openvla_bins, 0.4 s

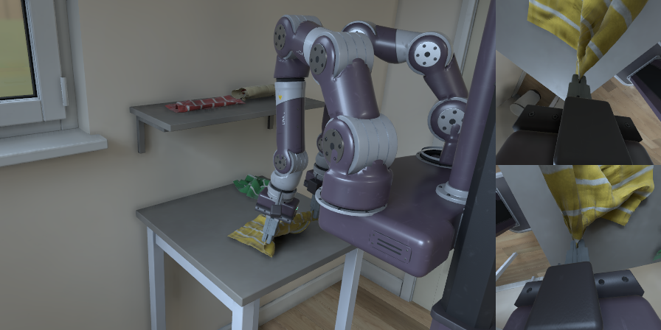R 200 140 1223, -12 90 42, -63 -40 67, 3. L 53 183 1069, -21 87 44, 90 34 -25, 2. Base. Camera 1407, 5 -94 -35

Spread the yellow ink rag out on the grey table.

139 148 120 120 129 119 0 141 154 119 130 123 113 1 128 128 128
